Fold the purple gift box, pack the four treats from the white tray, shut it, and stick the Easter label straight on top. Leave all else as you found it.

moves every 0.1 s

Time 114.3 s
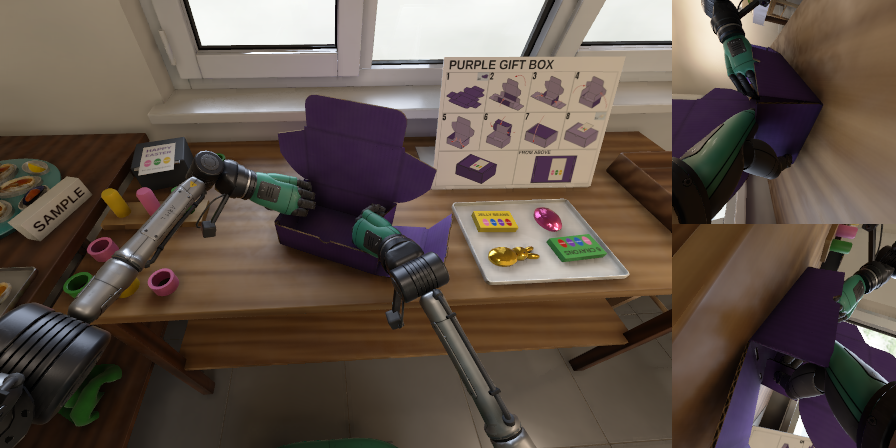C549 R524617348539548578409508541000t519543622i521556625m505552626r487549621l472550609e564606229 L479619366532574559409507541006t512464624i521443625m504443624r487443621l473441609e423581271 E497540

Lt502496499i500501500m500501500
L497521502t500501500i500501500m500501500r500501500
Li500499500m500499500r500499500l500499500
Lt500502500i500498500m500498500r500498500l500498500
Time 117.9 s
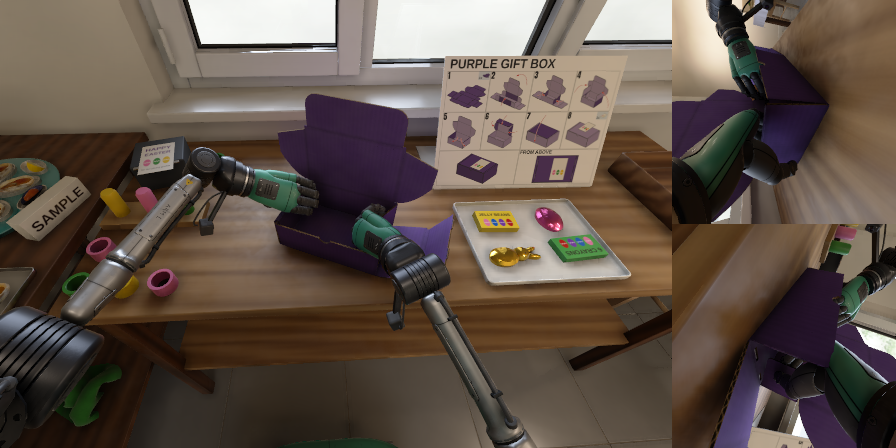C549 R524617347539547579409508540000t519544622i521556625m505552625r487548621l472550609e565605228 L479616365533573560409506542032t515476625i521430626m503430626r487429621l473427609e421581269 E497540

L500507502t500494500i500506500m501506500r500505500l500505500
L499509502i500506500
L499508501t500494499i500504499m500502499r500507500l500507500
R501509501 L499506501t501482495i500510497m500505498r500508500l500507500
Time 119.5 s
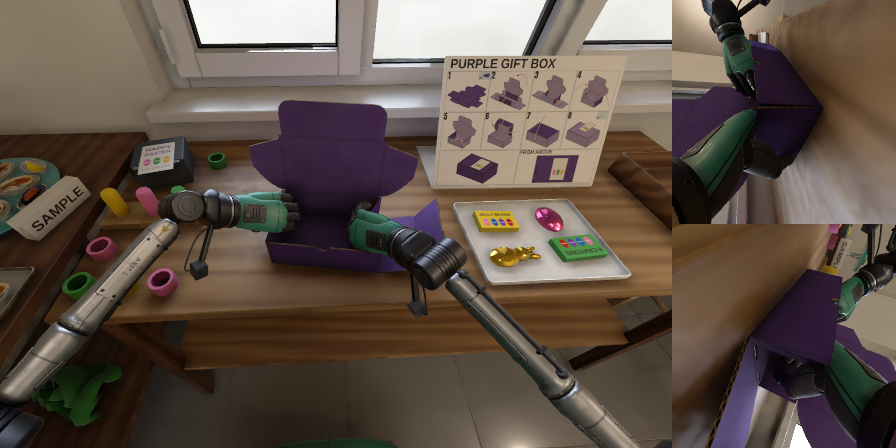C549 R517616350511547588401508509000t520545622i521557625m505552626r487548621l472550609e588597242 L470618353511573567401506509003t515462623i520444624m503443625r487442622l472442609e409589250 E497540

R499507508505493500500 L495504492501493500500
L497506495r501506497l500503499
R503507505504498499500 L499508498501498499500
L499511499
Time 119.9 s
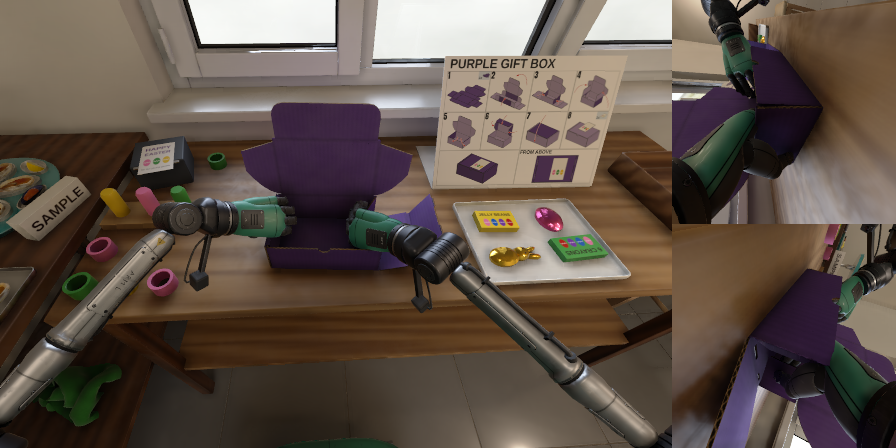C549 R516617351506547588400507503000t520545622i521557625m506552626r487549621l472550609e591594246 L469619351507573568400506503003t515462623i521444624m505444625r488443621l472442609e408590247 E497540

L499512500
L499512500
Lt505465481i499516493r501505498l501503500
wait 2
R503502505t499516493i499489496m499493497r501497499
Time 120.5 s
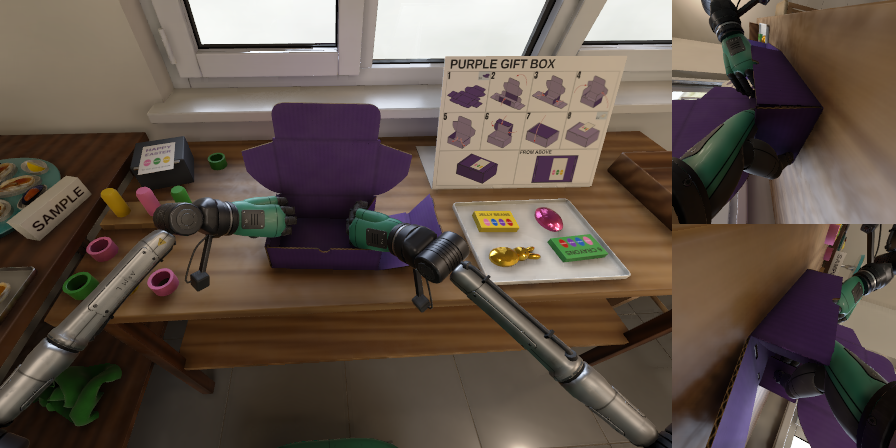C549 R516617351506547588400508502000t520545622i521557625m506552626r487549621l472550609e591594246 L469619351507573568400506503003t515462623i522444624m505444625r488443621l472442610e408590247 E497540

R503498505t500501500i500499500m500499500r500499500
R503497505t500499500i500501500m500501500r500501500l500501500
Rt500499500i500501500m501501500r500502499l500502500
Rt499498499i500502499m501502499r500503500l500503500
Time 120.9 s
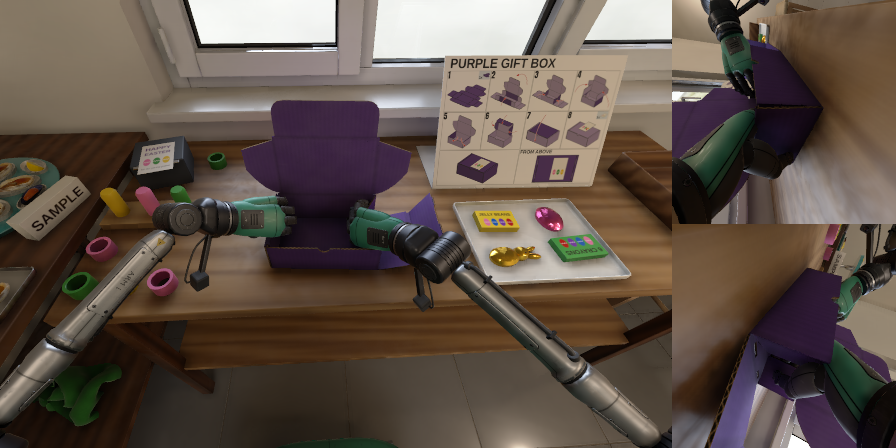C549 R516615351506545589400508503000t521543622i521559625m506554627r487551622l472551609e592594245 L469619351507573568400507503003t515462623i522444624m505444625r488443621l472442610e408590246 E497540

R501500504t499498500i500502500m501502499r500502499l500504500 Lr500504498l501504499
R501497503t496489501i500509500m500509498r500512500l499511500
R501493501t495480502i500513500m499516499r500515500l500519500
R501490500t493473501i500515500m498514499r500519500l500518501
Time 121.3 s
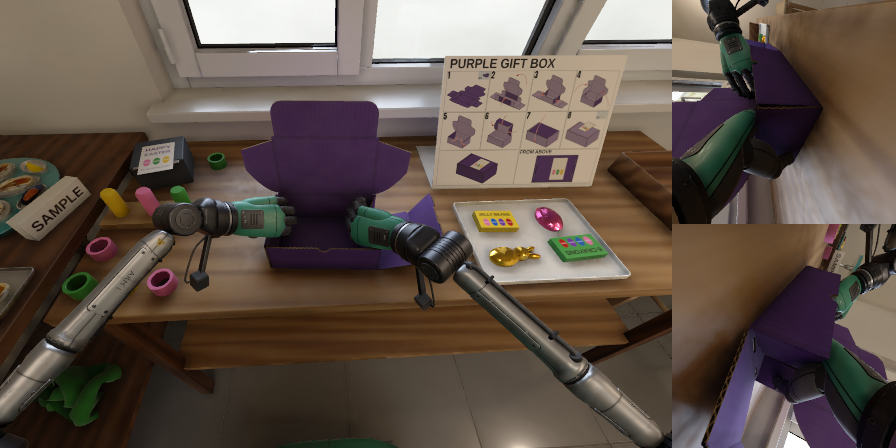C549 R517614351506543590400508503016t518533623i521567625m506562625r487561621l472562609e592594245 L469619351507573568400507503003t515462623i522445624m505444625r488443621l472442610e408590246 E497540

R500489499500501501500t496490501i500501500m498503500r500505500l501505500
R500488499497503507500t498497500i500501500m499502500r500505500l501504500
R500486497493506513500t500498500i500505500m499507500r501507500l500507500
R501481495491508516500t501491500i500513500m500514500r501513500l500515500e490509489
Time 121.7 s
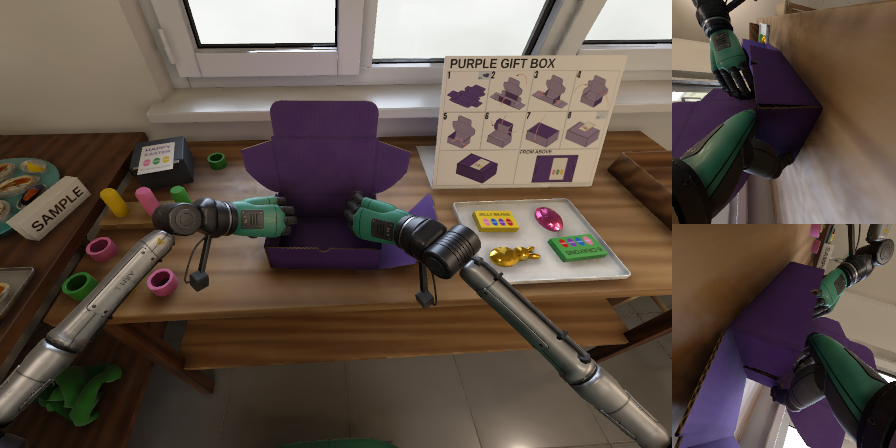C549 R517608350505547588400499507036t514521624i521573625m504570625r487571622l473573610e592594244 L469619351507573568400507503003t515462623i522445624m505444625r488443621l472442610e408590246 E497540

R501478493491509517500t501485500i500517500m500517500r501514500l500517499
R501477493491509517500t500487500m500514500r500514500l501511499
R501476493491509516500i500506500
R503477493491508516500
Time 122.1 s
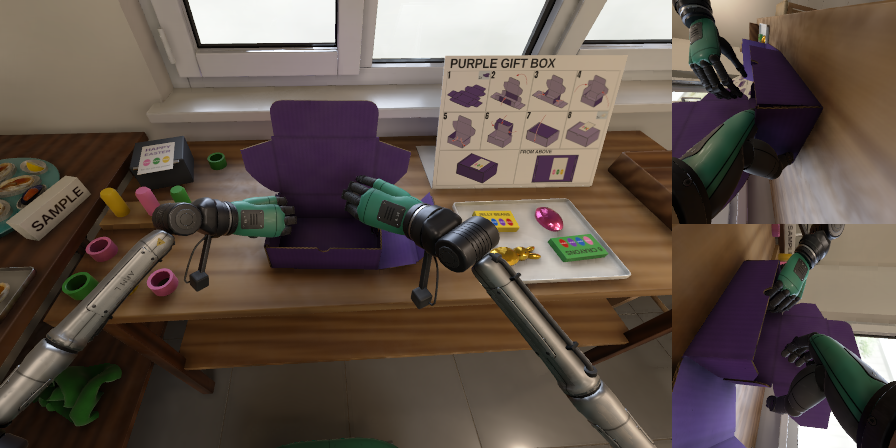C549 R518599346503559580405478520068t515506624i521589625m504588625r488588622l473589609e587598240 L469619351507573568400507503003t515462623i522444624m505444625r488443621l472442610e408590246 E497540

R506477492492508517500
R510480492492509517500
R514483491491509516500
R518486492491509516500
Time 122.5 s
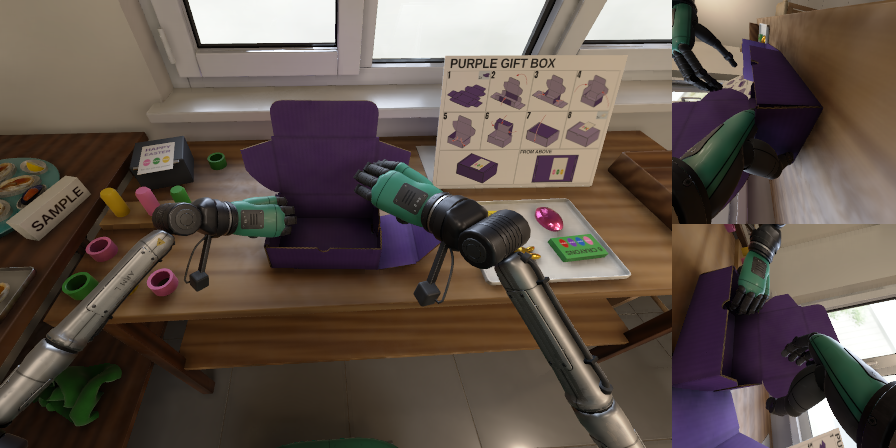C549 R522591342497569572415460535069t515505624i521589625m504589625r488589622l473589609e584600235 L469619351507573568400507503003t515462623i522444624m505444625r488443621l472442610e408590246 E497540

R521489493491508516500e494504483
R523493493491508517500e494503482
R524496493491509517500e496502482
R524497493491509516500e497502483
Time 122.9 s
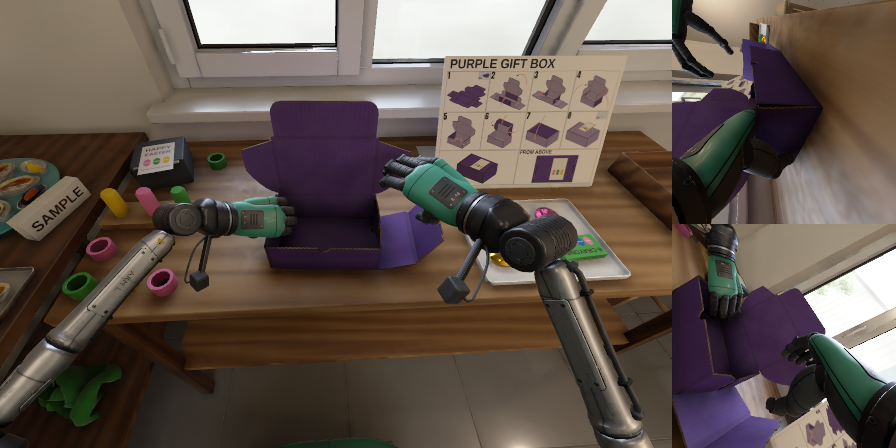C549 R531588338488576564432447550069t515504624i521589625m504589625r488589622l473589609e582601228 L469619351507573568400507503003t515462623i522444624m505444625r488443621l472442610e408590246 E497540

R524497494491509516500
R525497495491508516500
R525500495491509517500
R525503496491509517500
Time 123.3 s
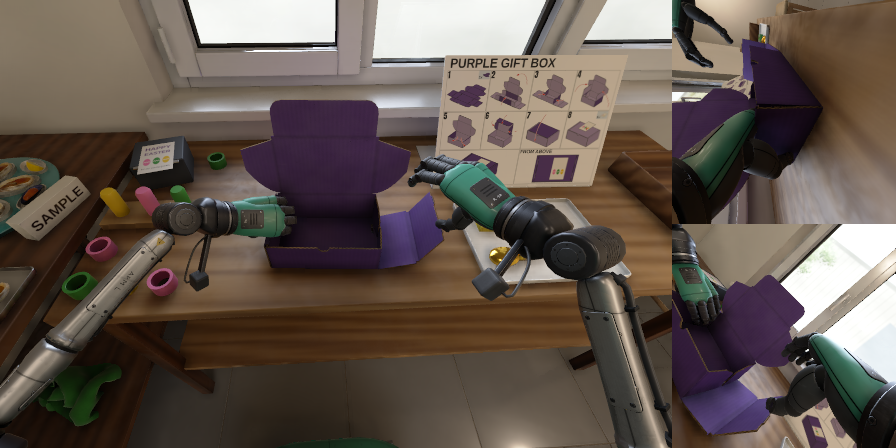C549 R540586335477579556452440564069t515504624i521589625m504589625r488589622l473589609e581601222 L469619351507573568400507503003t515462623i522445624m505444625r488443621l472442610e408590246 E497540

R525506498491509516500
R524510501491508516500
R523515503491508516500
R520518504491509516500
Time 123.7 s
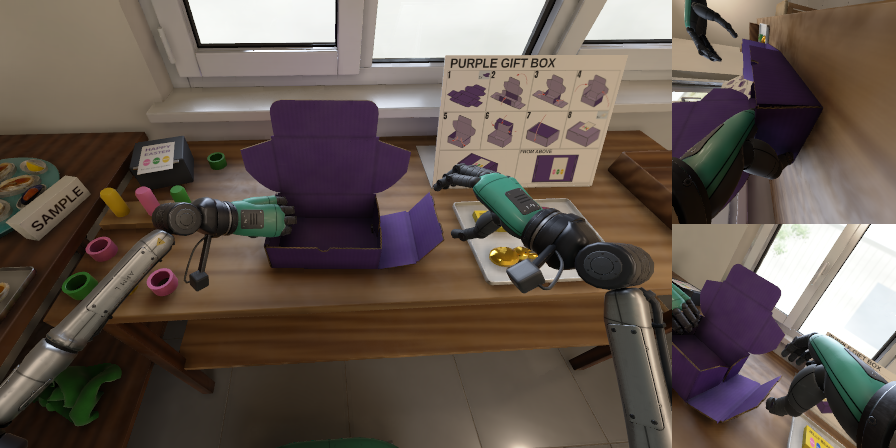C549 R550590334465579550474440576069t515504624i521589625m504589625r488589622l473589609e578602217 L469619351507573568400507503003t515462623i522444624m505444625r488443621l472442610e408590246 E497540

R518520506491509517500
R515521507491509517500e496500496
R513523507491508516500e500499496
R509525507491508516500e500499496
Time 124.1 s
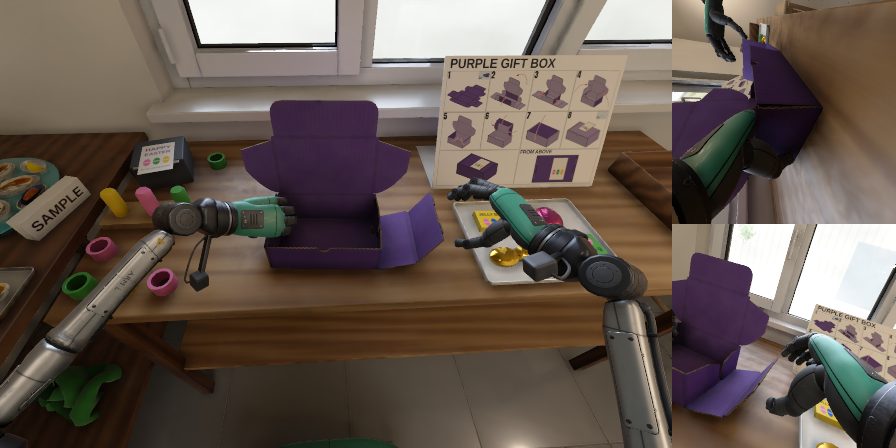C549 R556598336452575545498448585069t515504624i521589625m504589625r488589622l473589609e576602216 L469619351507573568400507503003t515462623i522444624m505444625r488443621l472442610e408590246 E497540

R505526508491509516500e501499497
R500526508491509516500e495501498
R496525508492508515500e494502499
R492522507494506512500e497501499
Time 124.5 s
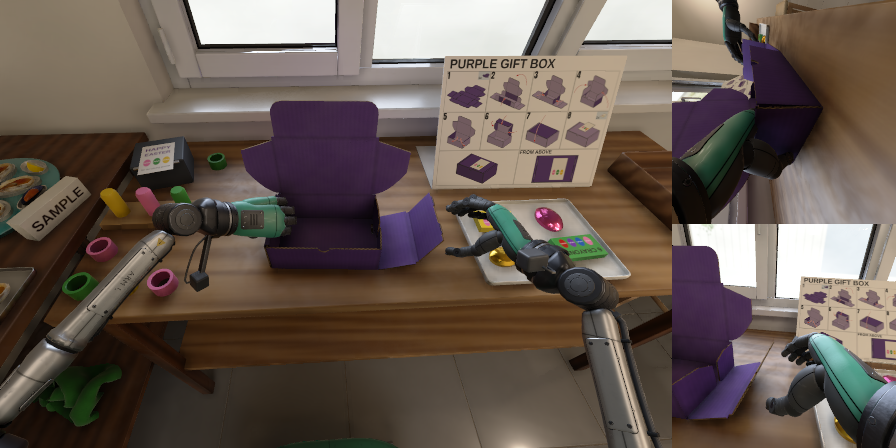C549 R556608339441568543519460590069t515504624i521589625m504589625r488589622l473589609e574602215 L469619351507573568400507503003t515462623i522444624m505444625r488443621l472442610e408590246 E497540

R490518505496504507500e499501499
R489512504498502503500e499500499
R489508503e500500499
R493504502e501499499
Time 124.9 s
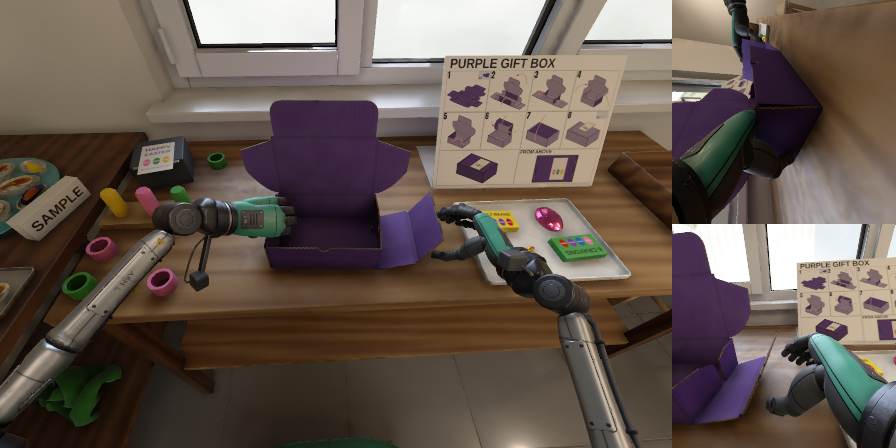C549 R552613340438566542524465590069t515504624i521589625m504589625r488589622l473589609e574602215 L469619351507573568400507503003t515462623i522444624m505444625r488443621l472442610e408590246 E497540

hold
hold
R494503504
R488505507500501500500e498502504
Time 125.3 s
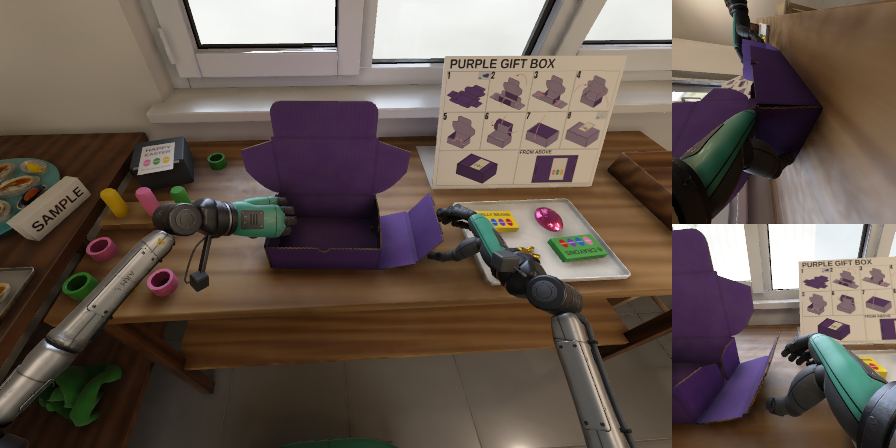C549 R550614340438566542524465590069t515504624i521589625m504589625r488589622l473589609e574603215 L469619351507573568400507503003t515462623i522444624m505444625r488443621l472442610e408590246 E497540

R484505507504502499500e501500500
R484504504507502497500e500499495
R484503501509502496500e495500493
R484502501510501496500e498500494
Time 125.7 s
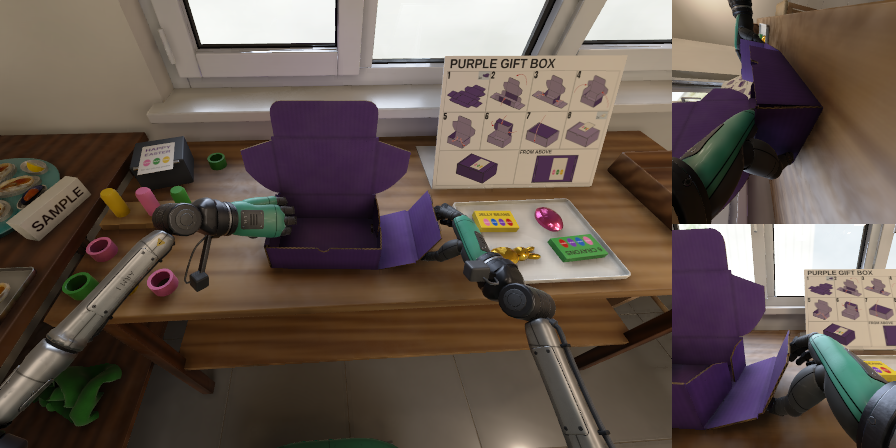C549 R544615342441563551525455586070t515504624i521589625m504589625r488589622l473589609e573602214 L469619351507573568400507503003t515462623i522445624m505444625r488443621l472442610e408590246 E497540

R484496503511496499500e521494501
R485489504511491502500e549485512
R488486505510490503500e566475521
R488488505508491503500
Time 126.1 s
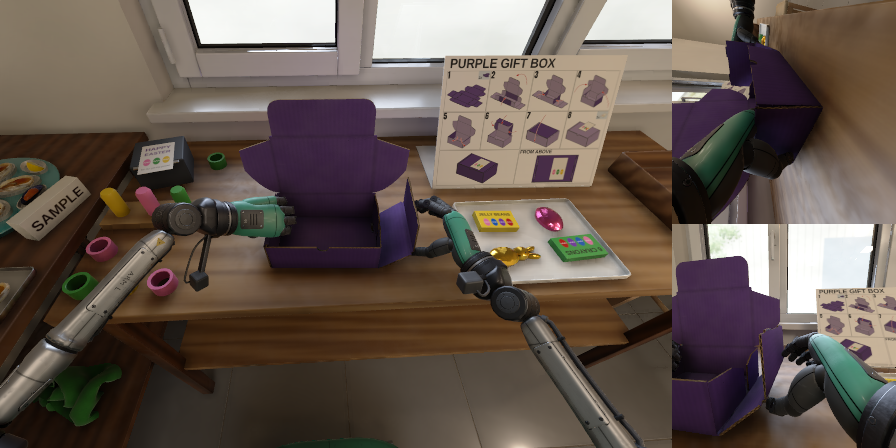C549 R538611343435554553518443580070t515504624i521589625m504589625r488589622l473589609e588598218 L468619351507573568400507503003t515462623i522444624m505444625r488443621l472443610e408590246 E497540

R491491504507492502500e572453541
R494495503506494498500e547464532
R494496502506495494500e518484517
R489495503505496492500e500499507
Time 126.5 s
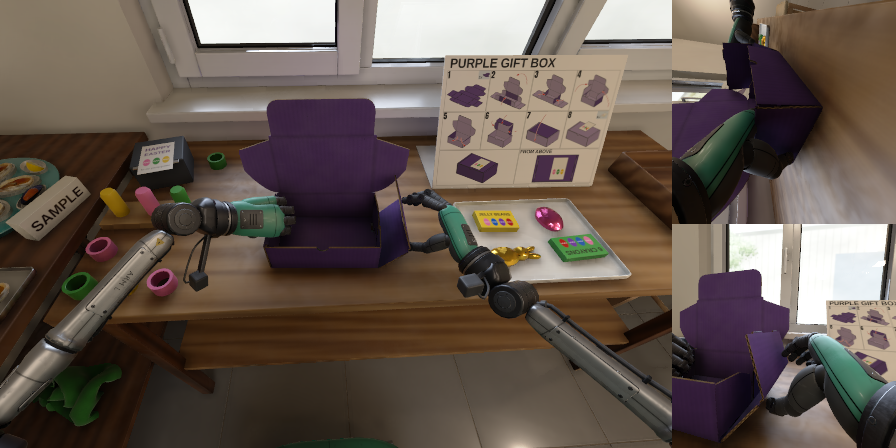C549 R535608343433552553509435576070t515504624i521590625m504589625r488589622l473589609e607585229 L468619351507573568400507503003t515462623i522444624m505444625r488443621l472443610e408590246 E497540

R488495504505497491500e497502506
R489496504506497491500e497502506
R490497503506497491500e498502506
R490496503506497491500e498503506
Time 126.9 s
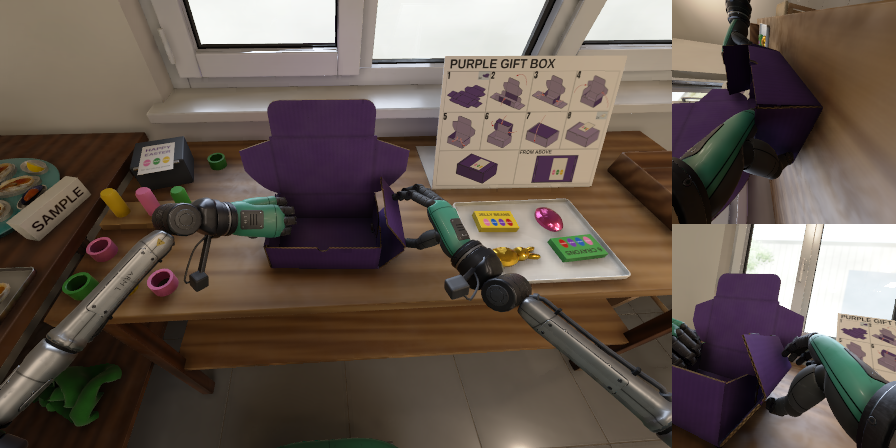C549 R531606344437556555498429570070t515504624i521590625m504589625r488589622l473589609e606586231 L468619351507573568400507503003t515462623i522444624m505444625r488443621l472443610e408590246 E497540

R489496504506496491500i501499500e498502507
R488499505506495489500e502497512
R487500505507494488500e506492517
R486502505508494487500e507489520
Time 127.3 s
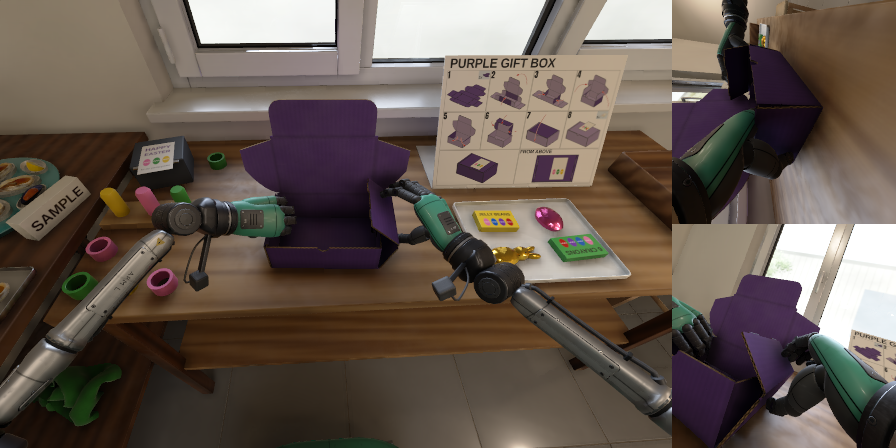C549 R526605346442559556482424562069t515504624i521589625m504589625r488589622l473589609e606585235 L468618351507573568400507503003t515462623i522444624m505444625r488443621l472443610e408590246 E497540

R487502505508493486500e506490520
R487502505508493486500e505490519
R487503505508493487500t500503500i500499500m500497500r500497500l499500500
R490503505507494488500t501507500i500497500m500499500r500494500l499496500
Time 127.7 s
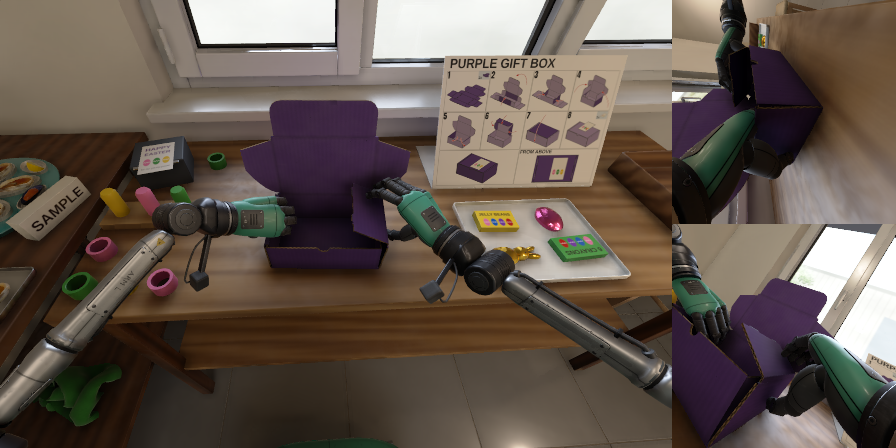C549 R521606347448563558462422550067t515506624i521588625m504588625r488588622l473589609e608581243 L469619351507573568400506503003t515462623i522445624m505444625r488443621l472443610e408590246 E497540

R493503504506495490500t501510500i499496500m500498500
R495503503506496491500t500501500i500498500r499500500l500501500
R496503503506496491500r500502500l501501501
R495503504506496490500t500496500
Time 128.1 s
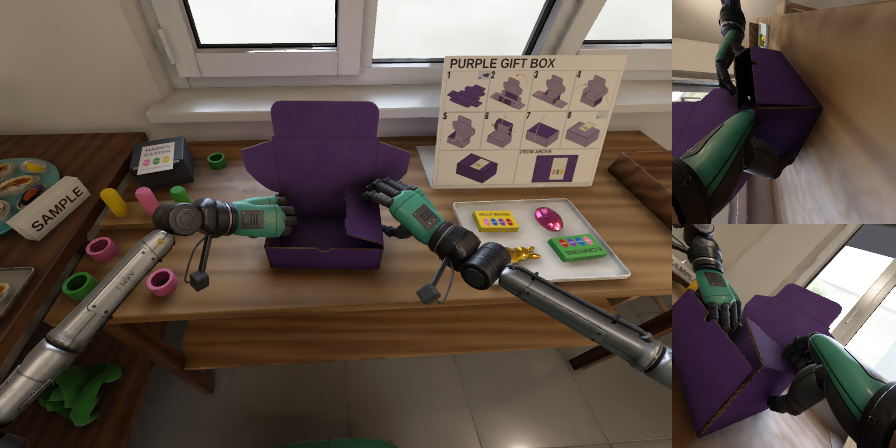C549 R520607348453564561449424540063t515509624i521587625m504587625r487586622l473589609e609578248 L469619351506573568400506503003t515462623i522445624m505444625r488443621l472443610e408590246 E497540

R495504504506496490500l500501500
R495504503506496490500t500499500i500499500l500501500
R495504503506496490500t500504500m500497500r500497500l499500500
R496505504506495488500t500505500i500497500m500499500r500495500l500494500
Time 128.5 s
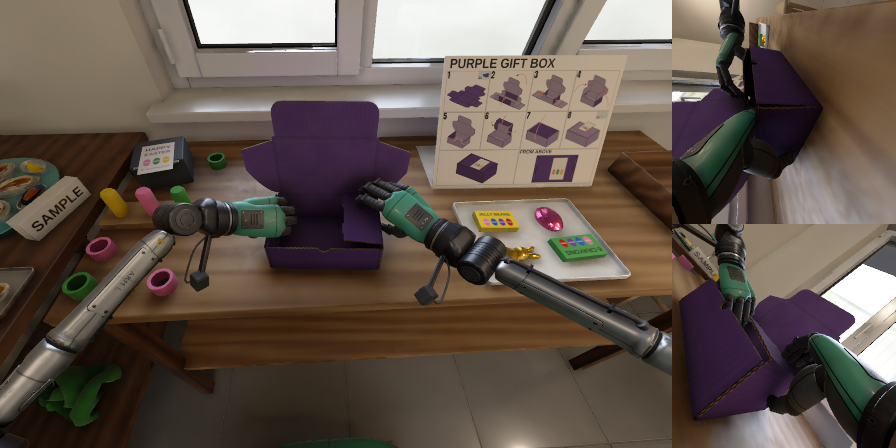C549 R518608349459564565437429530062t515509624i521586625m504586625r488585622l472588610e610576252 L469619351506573568400506503003t515462623i522445624m505444625r488443621l472442610e408590246 E497540

R496506505507495486500t501509500i500495500m500498500r500495500
R496506505507495485500t501508500i500495500m500498500r500496500
R496507504507494485500t500508500i500495500m500497500r500497500l500498499
R497507504505495485500m500497500r500497500l500497500
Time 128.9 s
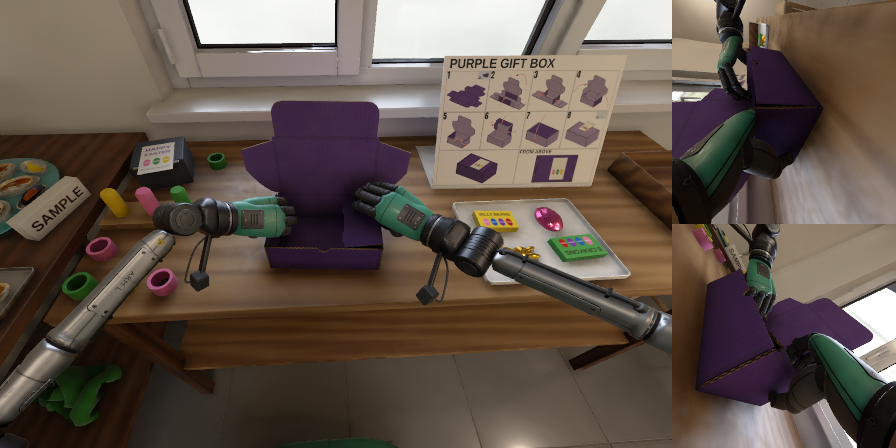C549 R517611350467565569421441518052t515515624i520581625m504583625r488580622l473582609e610572257 L468619351506573568400506503003t515463623i522445624m505444625r488443621l472442610e408590247 E497540

R497508504504496486500t500506500i501496500m500497500r500497500l500497500
R497508504503496486500t501505500i501496500m500497500r500496500l500497500
R498508504502496487500t501505500i501495500m500497500l500497500
R499507503502496488500t501506499i500495500m500497500r500497500
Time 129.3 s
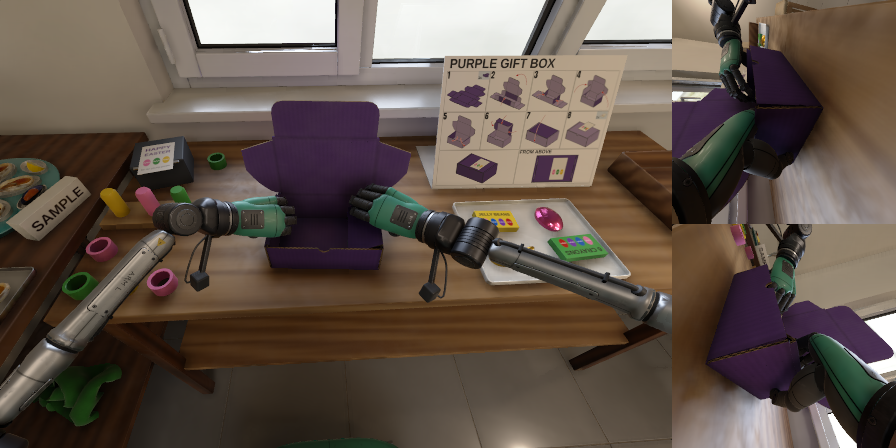C549 R517613351476567570411456511045t514518624i521578625m504580625r488576622l473578609e610567262 L469619351506573568400506503003t515463623i522445624m505444625r488443621l472442610e408590246 E497540

R500506502501497490500t501508499i500495500m500497500r500497500l500497500
R500505502501497490500t502509499i500495500m500497500r500497500
R500505502501497491500t502509499i500494500m500496500r500497500l500497500
R500505503501497491500t501509498i500493499m500496499r500497500l500497500
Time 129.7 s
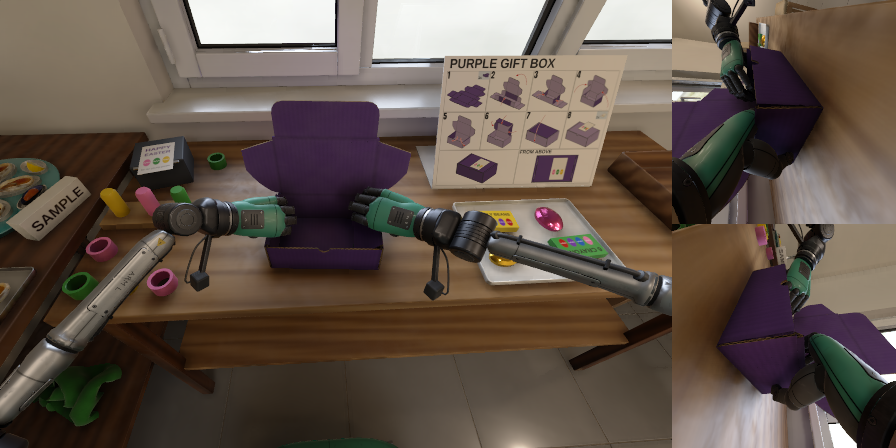C549 R518615352482568571405468506034t515525623i521573625m504576625r488573622l473575609e611563265 L469619351506573568400506503003t515463623i522445624m505444625r488443621l472442610e408590247 E497540

R500505503501497491500t501510498i500493499m500496499r500497500l500497500
R500504502501497491500t501511498i500493498m500496499r500497500l500497500
R500503502501497492500t501510498i500494499m500496500l500497500
R500502502501497493500t501510498i500494499r500498500
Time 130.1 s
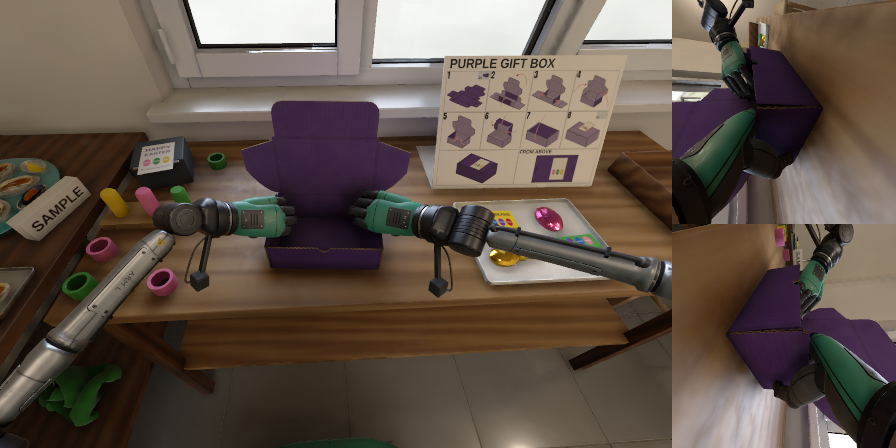C549 R519616352487568572402480501024t515530622i520569624m504571624r488569622l473571609e611558268 L468619351506573568400506502003t515463623i522445624m505444625r488443621l472442610e408590246 E497540

R500502502501497494500t501511498i500493499m500497500r500498500l500497500
R501502502500497494500t501511498i500491499m500497500r500497500
R502502502500498493500t501512497i500490498m500496499l500498500
R502503502501498493500t501513496i500488497m500496499r500497500l500498500
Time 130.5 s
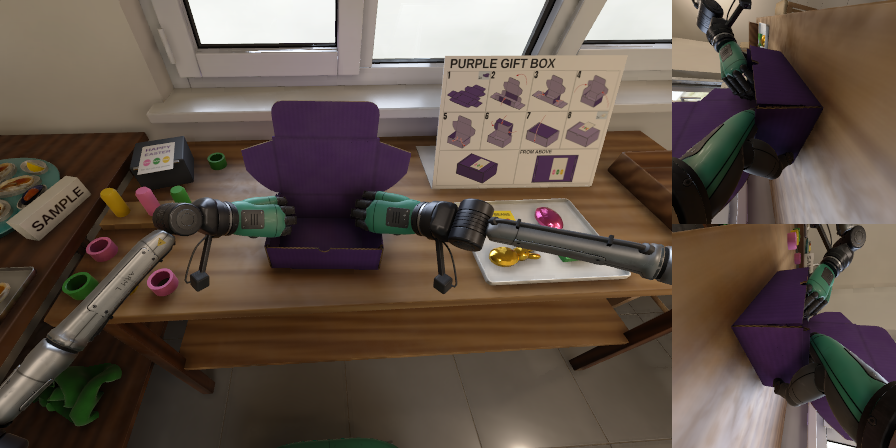C549 R520616352491568573401489498019t516534622i520569625m504567624r488566622l473569609e611554271 L469619351506573568400506502003t515462623i522445624m505444625r488443621l472442610e408590247 E497540

R502503502501498493500t500513496i500486496m500496499r500497500l500497500
Rt500514496i500484496m500496500
R501502502500499498500t500514496i500484496l500498500
Rt500514495i500483495m500495499r500499500l500498500
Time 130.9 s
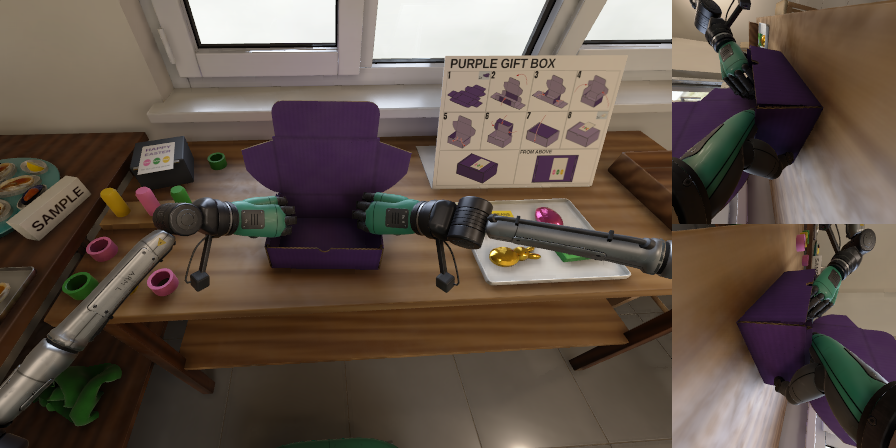C549 R521616352493568573400494496014t516537622i521567625m504565624r488564622l473566609e610552272 L469619351506573568400506502003t515463623i522445624m505444625r488443621l472442610e408590246 E497540

Rt501516494i500482495m500494498r500498500l500497500
Rt501517493i499481494m500494498
Rt501518493m500494498r500498500
Rt501519493i499481494m500494498l500499500
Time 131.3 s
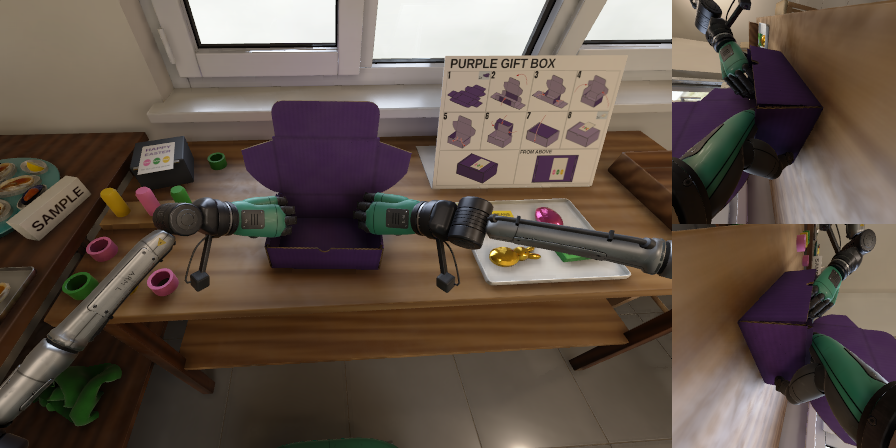C549 R521616352493568573400494496011t515538622i520565625m504563624r488562622l473563609e610552272 L469619351506573568400506502003t515463623i522445624m505444625r488443621l472442610e408590246 E497540

Rt502520492i500481493m500493498r500498500
R500501501499500500500t502522491i500479493m500492497l500499500
R500500500498499500500t502523490i499478492m500491497r500497500l500498500
Ri499479492r500495498
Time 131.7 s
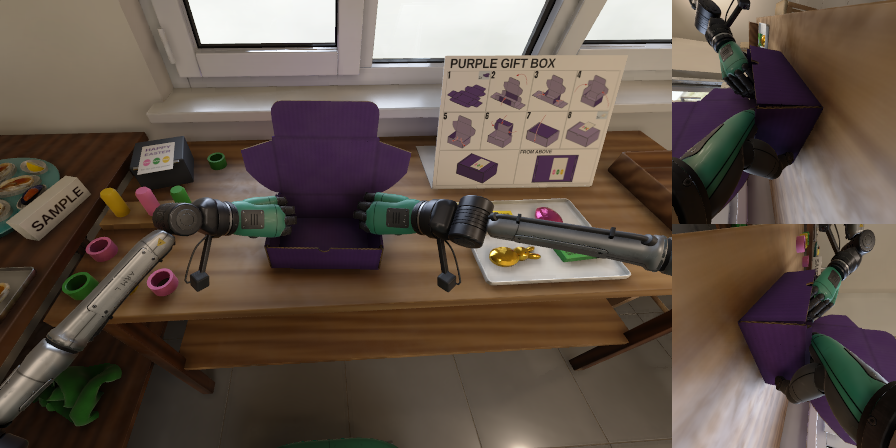C549 R521616351492569572400494495009t515538622i520564625m504562624r488561622l473562609e610551272 L469619351506573568400506502003t515462623i522445624m505444625r488443621l472442610e408590246 E497540

Rt502519492i499481493m501493497r500495498
Rr500495498
Rt503522490i500480492m501492496
R500502500t503526488i500478491m500491496
R501504500t504529486i500476490m500490496r501495498
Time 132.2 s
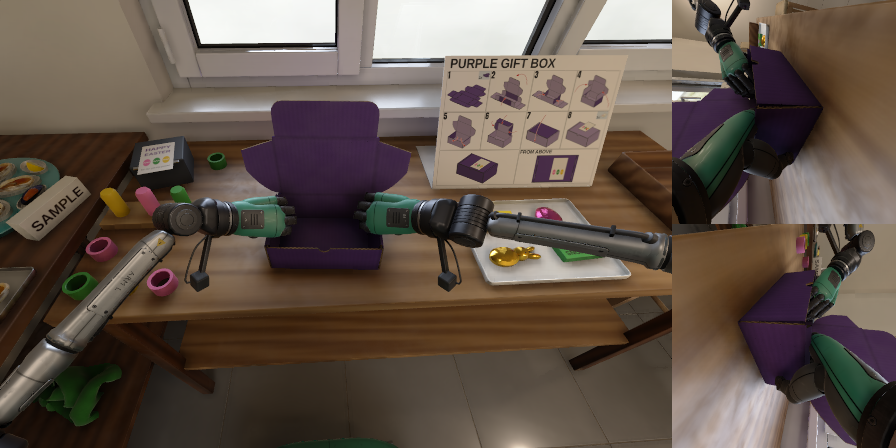C549 R521616351492569572400494495009t514538622i520563625m504562624r487560622l473561609e610551273 L469619351506573568400506503003t515462623i522445624m505444625r488443621l472442610e408590246 E497540

R501506500
R500507501t504530485i499475489m501489495r501494498l500499500
R500508500
hold
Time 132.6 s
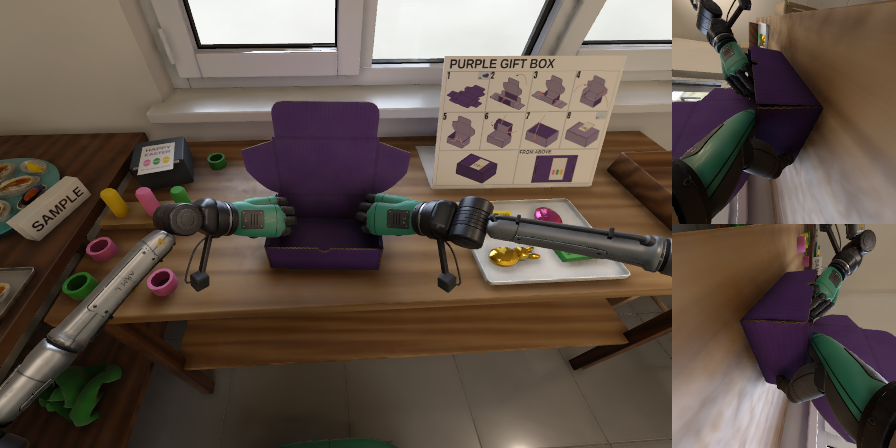C549 R521617352492568573400494495003t514540622i527558624m505559623r488559621l472560609e610551273 L469619351506573568400506502003t515463623i522445624m505444625r488443621l472442610e408590247 E497540

Rt505529486i493481491l500499500
Rr500494498l501497499
hold
Rt508528486
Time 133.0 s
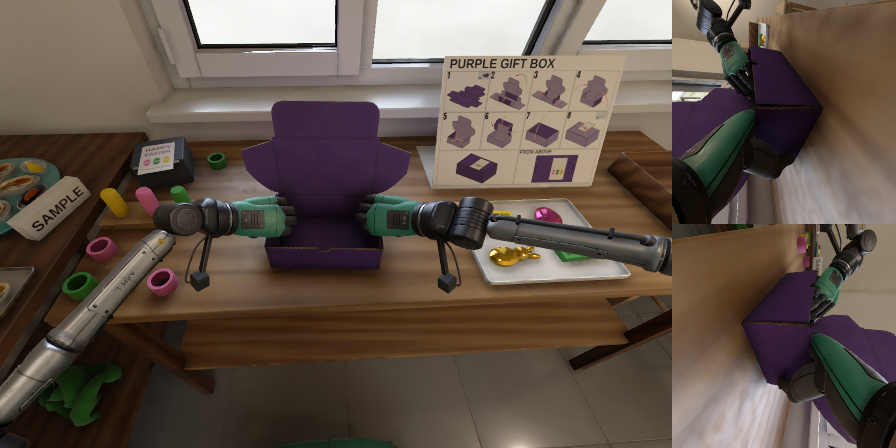C549 R521617351493569572400494495003t512540622i516558624m505559623r487559621l472560609e610551273 L469619351506573568400506502003t515462623i522445624m505444625r488443621l472442610e408590247 E497540

hold
R500506502t509525489i504485494m500494497l501499500
R500509502t508517493i504489496m500496498r501495498
R501512501t507511496i503492497m500497498r501496498
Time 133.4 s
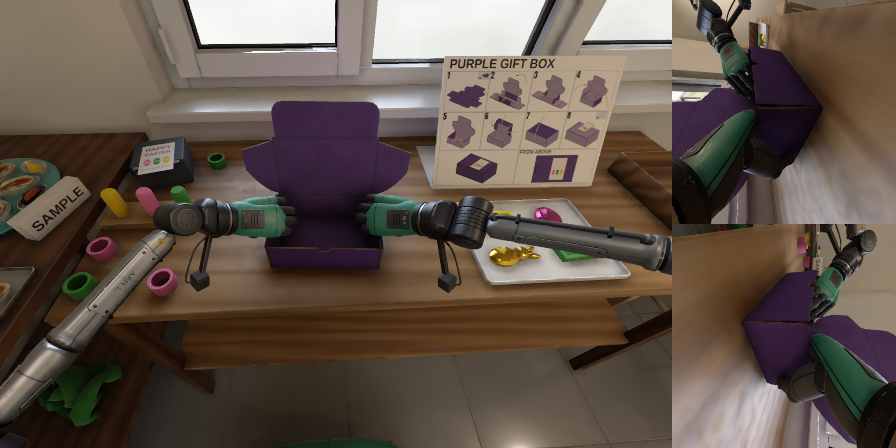C549 R521617352492569572400494495004t513540622i520558624m505559623r487559621l472560609e610551273 L469619352506573568400506502003t515462623i522445624m505444625r488443621l472442610e408590247 E497540

R502515501t506508498i501494498m500498499r501496499l500499500
R503517500t504509498i501496499m500500501r500498500
R504520500t503507498i501497499m500501501r500499500
R505521500t503507498i500498500
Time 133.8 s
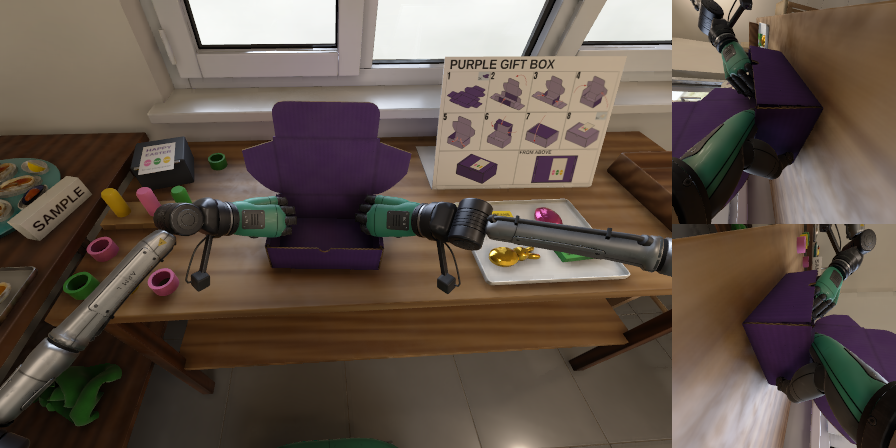C549 R521618352492570571400493496006t512538623i521558624m505560624r487559622l472559609e610551273 L469619352506573568400506502003t515462623i522445624m505444625r488443621l472442610e408590247 E497540

Rt504506498i500499499m500501500r501498499
Rt504505499i500499500
hold
Rt504505499r500499500
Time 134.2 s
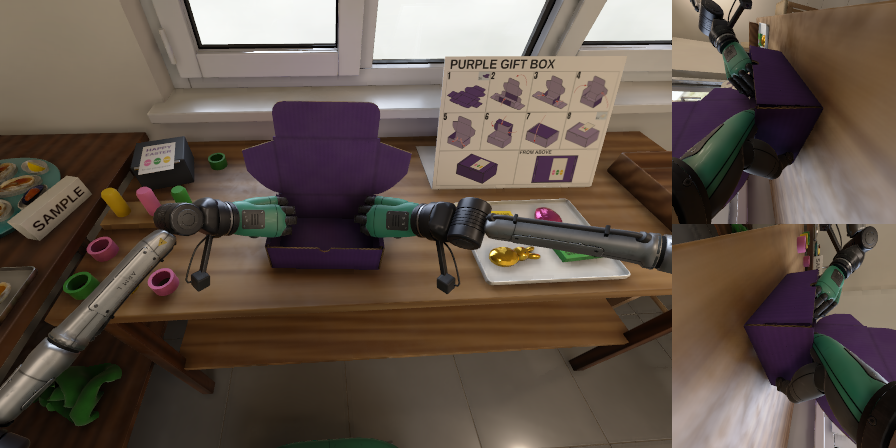C549 R521619351493571570400493496007t513537623i521558625m505560624r488559621l472559609e610551274 L469619352506573568400506502003t515462623i522445624m505444625r488443621l472442610e408590247 E497540

Rt503506499
Ri500498499
hold
R505517502m500499500
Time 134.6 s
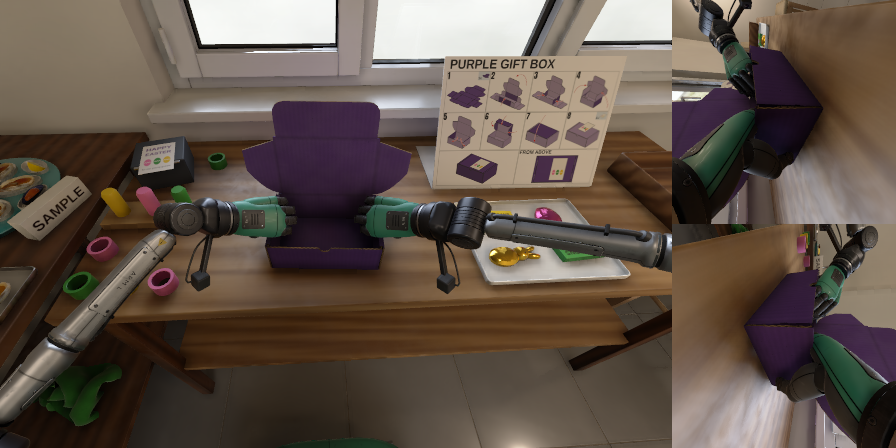C549 R521619351493572569400494496007t513537623i521558624m505560624r488559622l472559609e610550274 L469619352506573568400506502003t515462623i522445624m505444625r488443621l472442610e408590247 E497540

R504518501
R504519501
R504519501
Rt502504499i500499500
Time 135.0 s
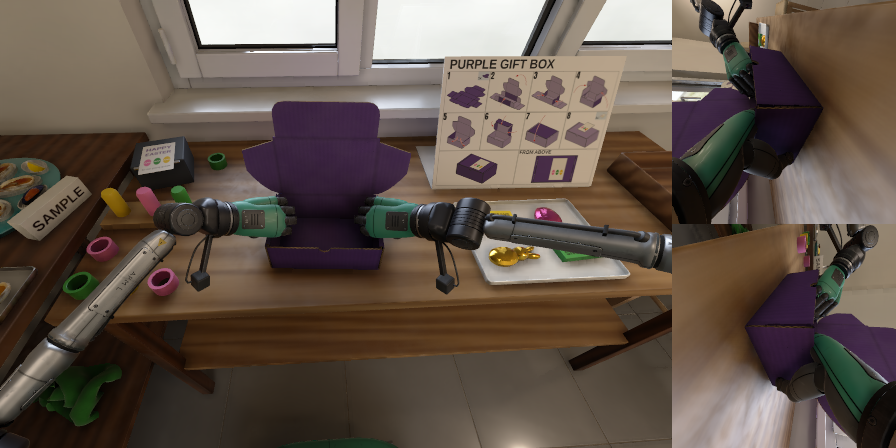C549 R521620351493572569400493496007t512537624i521558624m505559624r488559622l472559609e610551274 L469619352506573568400506502003t515462623i522445624m505444625r488443621l472442610e408590247 E497540

Rt500501500i500499500r500499500
Rt500499500i500501500m500501500r500501500l500501500
Rt500499500i500502500m500502500r500502500l500502500
Rt501498500i500503500m500503500r500503500l500503500
